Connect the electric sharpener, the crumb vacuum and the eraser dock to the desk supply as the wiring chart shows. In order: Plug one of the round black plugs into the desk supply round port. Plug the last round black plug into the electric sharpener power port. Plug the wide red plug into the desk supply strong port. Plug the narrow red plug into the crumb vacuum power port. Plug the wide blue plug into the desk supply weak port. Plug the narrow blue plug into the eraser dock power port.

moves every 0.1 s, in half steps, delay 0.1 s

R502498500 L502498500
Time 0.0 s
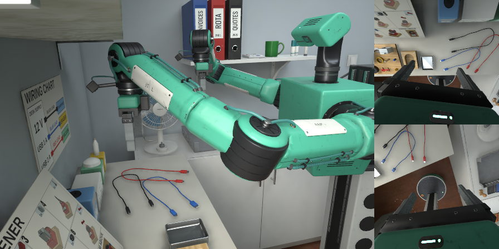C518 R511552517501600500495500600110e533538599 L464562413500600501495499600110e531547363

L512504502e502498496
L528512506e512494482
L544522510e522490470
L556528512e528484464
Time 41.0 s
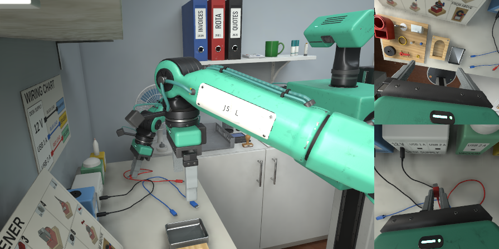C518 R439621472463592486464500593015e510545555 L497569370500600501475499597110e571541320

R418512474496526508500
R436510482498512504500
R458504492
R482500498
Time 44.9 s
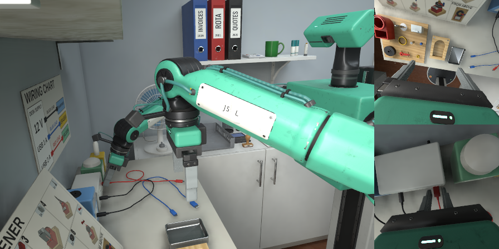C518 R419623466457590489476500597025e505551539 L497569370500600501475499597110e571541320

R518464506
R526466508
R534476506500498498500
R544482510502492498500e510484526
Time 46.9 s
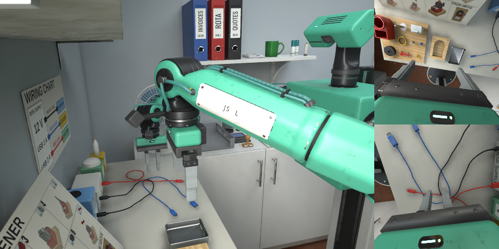C518 R466616474506599485408500460025e513550562 L497569370500600501475499597110e571541320

R550498512490432494500e506512514
R550498514490432490500e504514510
R550498514490430486500e498518500
R548500514490430484500e496518496
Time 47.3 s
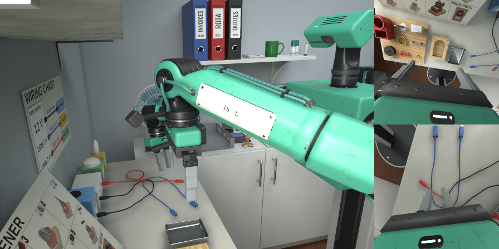C518 R477616477521597485440500420025e514553565 L497570370500600501475499597110e571541320

R546508516492434482500e492518488
R540524514494442484500
R532536508496454486500
R520542504498474492500
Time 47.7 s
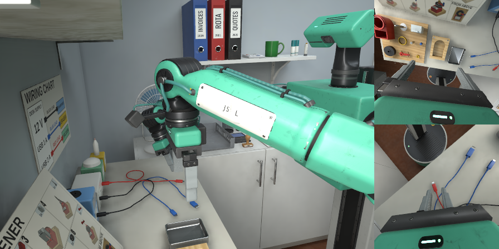C518 R486620480539592493483500401025e513557563 L497570370500600501475499597110e571542320

R508538502500490496500
R502522502
hold
R502498500
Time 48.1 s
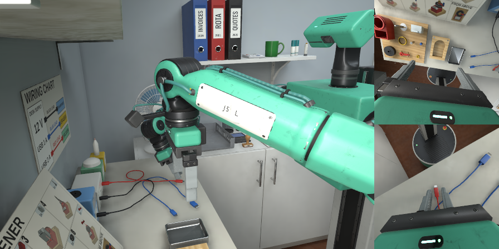C518 R487626480542590496491500400025e512560562 L497570370500600501475499597110e571541320

hold
hold
R500502502
R500506502500502502500
R498508504
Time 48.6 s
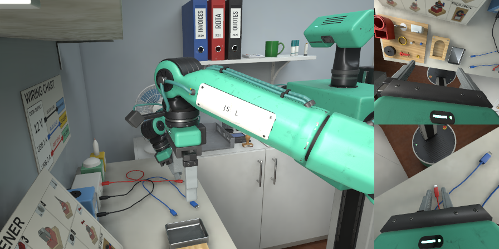C518 R487627481542591496490500400025e512561562 L497570370500600501475499597110e571541320

R498506504
R500508502
R502510500
R502510500
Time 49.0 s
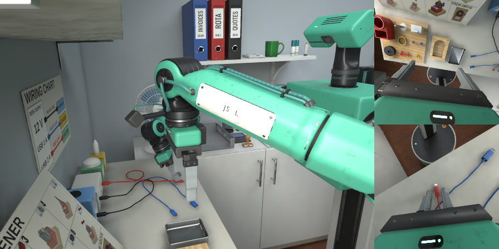C518 R486629481542591496490500401025e512562562 L497569370500600501475499597110e571541320

R502510500
R502510500e496502492
R502510500e496502492
R502508500e496504492
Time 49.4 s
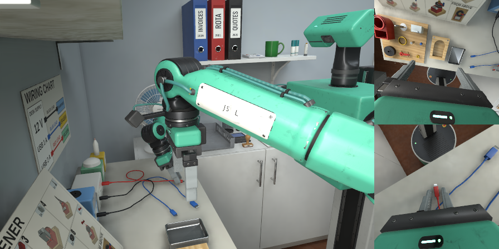C518 R486632481541591496490500401025e512562562 L497569371500600501475499597110e571541320

R502498500
hold
hold
hold
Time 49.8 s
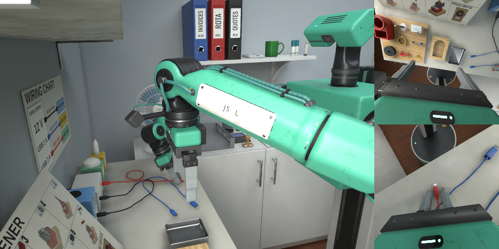C518 R486632481541591496490500401025e512562562 L497570370500600501475499597110e571541320

hold
hold
R502498502500500500475
hold
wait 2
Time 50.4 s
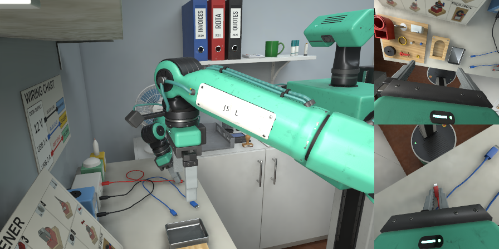C518 R486632481542591496490500401011e512562562 L497569370500600501475499597110e571541320

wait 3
R504484500
R504464500
R498444502500510502500
R490430502502522506500
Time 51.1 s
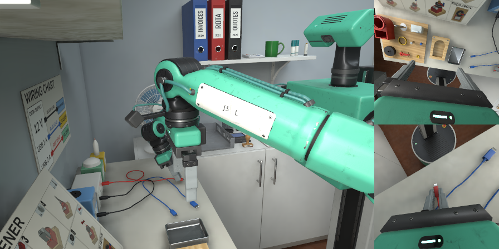C518 R486627481541591495489500401011e513560563 L497570370500600501475499597110e571541320

R478440504504538512500e512468520
R468468504506554516500e514472522
R464490506506564516500
R460500506508568516500
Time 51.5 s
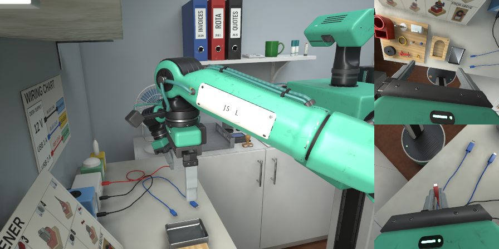C518 R481617482529595487457501410011e516554569 L497570370500600501475499597110e571541320

R458502506510570514500
R460502506512568512500e500486498
R458504506512568508500e498484494
R458504508510570506500e492490486
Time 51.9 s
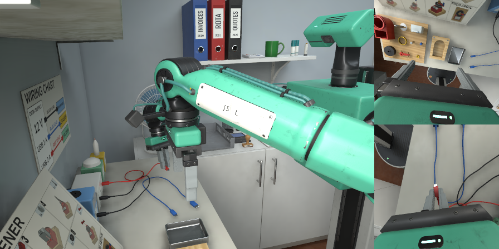C518 R471618484511598484418500443011e517552570 L497569371500600501475499597110e571541320

R456502510506570502500e492494486 L502498500
R456502510504568500500e492496486
R458502510500568500500e494500490
R458502512498568500500e498500496
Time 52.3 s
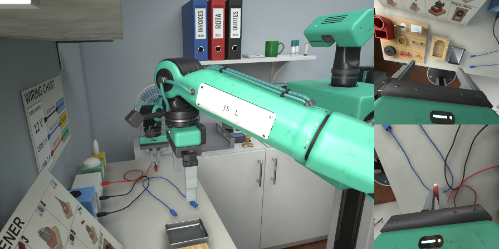C518 R461619485502599486400501492011e516550568 L497569371500600501475499597110e571541320

R456502514494568502500e496502494
R456500512492568502500e500502500
R458500514488570504500e500504502
R458500514486570506500e504506508
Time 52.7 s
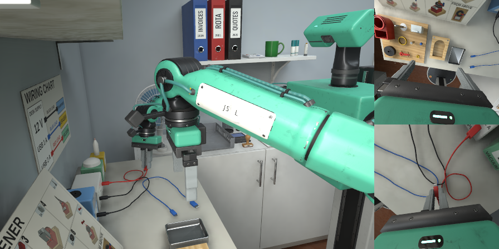C518 R451619488492598482409500542011e517550569 L497569371500600501475499597110e571541320

R458500516486568510500e506504510
R458500516486568514500e504498506
R452502512488568516500
R442502508490566518500
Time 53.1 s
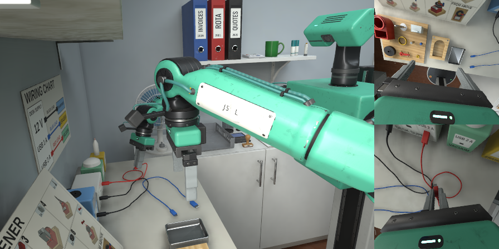C518 R441620492474595481443500582011e518550571 L497569371500600501475499597110e571541320

R426506500492554516500
R412512492494536512500
R422512488498520506500e466510436
R444508488500508504500
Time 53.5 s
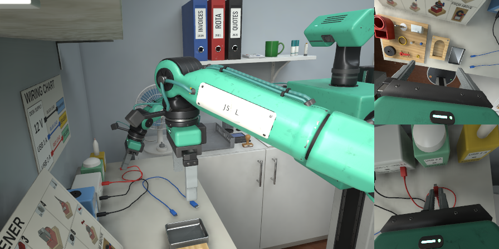C518 R424623491459591489474500597011e512552561 L497569370500600501475499597110e571541320

R470500492
R492498498
hold
R502498500500500500500
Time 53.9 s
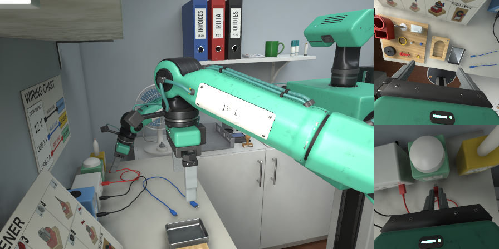C518 R418623490458590490476500597011e510553557 L497569371500600501475499597110e571541320

hold
hold
R500498498
R496498498
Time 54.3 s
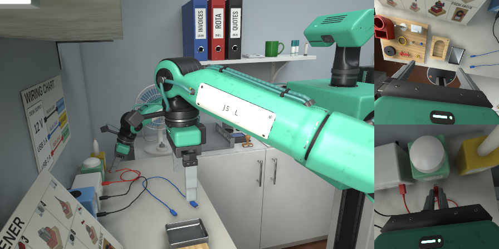C518 R418623490458590490476500597011e510553557 L497569370500600501475499597110e571541320

R494498496
R494498496
R496498496
R494498498
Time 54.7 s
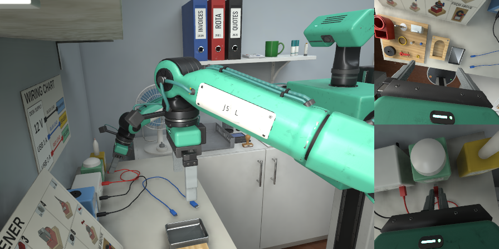C518 R417624489458590490476500597011e509554555 L497569370500600501475499597110e571541320

R492498498
R492498498
R492498498
R490498498
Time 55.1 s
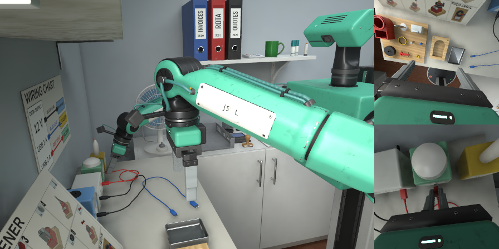C518 R415623489458590489476500597011e509554553 L497569371500600501475499597110e571541320

R488500498
R486500496
R484500496
R500500500500500500500
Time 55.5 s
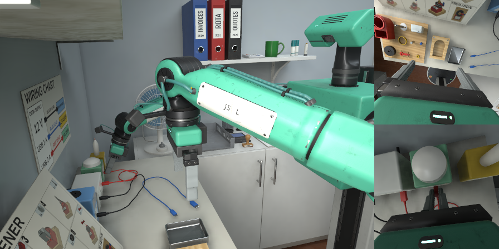C518 R413623488459591490476500597011e508555551 L497569371499600501475499597110e571541320

hold
hold
R500500500500500502500
hold
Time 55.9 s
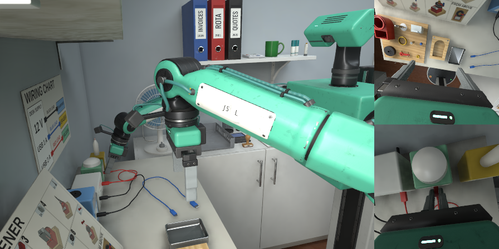C518 R413623488459591490476500597011e508555552 L497569370500600501475499597110e571541320

hold
R502498500
hold
hold
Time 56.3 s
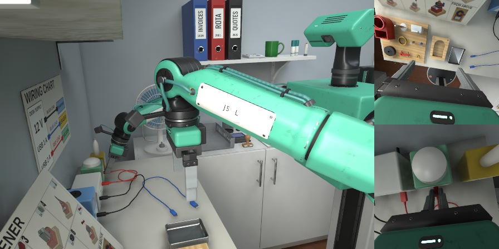C518 R413623488458590490476500597011e508555552 L497569370500600501475499597110e571541320

hold
hold
R502498500500500500516
hold
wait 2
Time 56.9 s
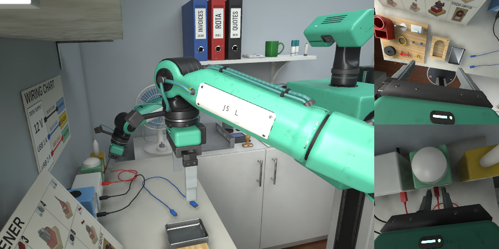C518 R413623488459590490476500597027e508555552 L497569370500600501475499597110e571541320

R506490500
R512472502500500502500
R520464504
R528470506
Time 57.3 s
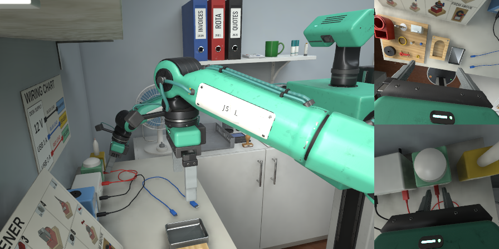C518 R415619489458590490476499597027e509553555 L497569370500600501475499597110e571541320

R536478508500498500500
R546484506500494498500
R558486494500484496500e514486526
R574488474502466494500
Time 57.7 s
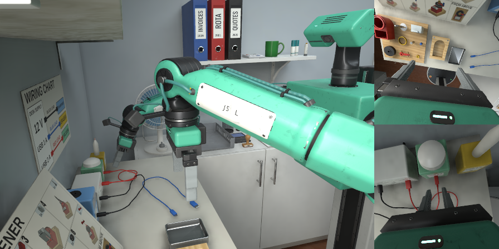C518 R425616489459591487470500595027e513550562 L497569371500600501475499597110e571541320

R588492456504450492500
R592496446506438490500
R594500440508434490500
R592502438508432492500e494502490
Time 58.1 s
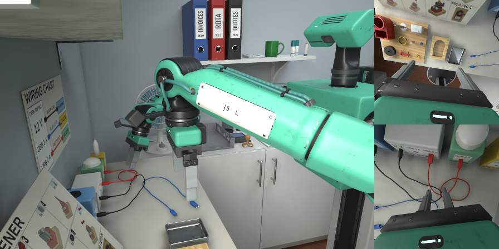C518 R444615478474594477433499574027e515550565 L497569371500600501475499597110e571541320

R594500438506432496500e492502486
R594498438504432498500e492506486
R596500440502432498500e490512484
R594500440498432500500e490512484
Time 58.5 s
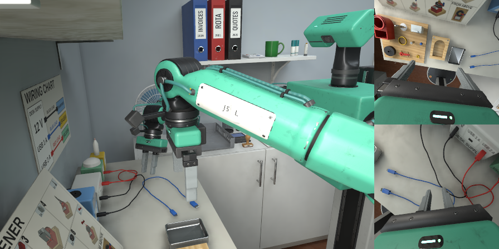C518 R464616465490595471405499532027e513550563 L497569370500600501475499597110e571541320

R594500442496434500500e488510478
R594498444494434500500e488514478
R594498444492434500500e486518474
R594502446490434498500e484526470
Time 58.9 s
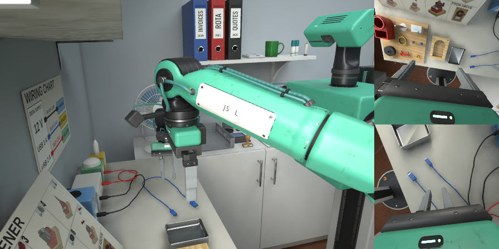C518 R484616452506594466402500482027e511553559 L497569370500600501475499597110e571541320

R588512450490438496500e484526468
R574532458490446496500
R552542470492462496500
R526542486496482498500
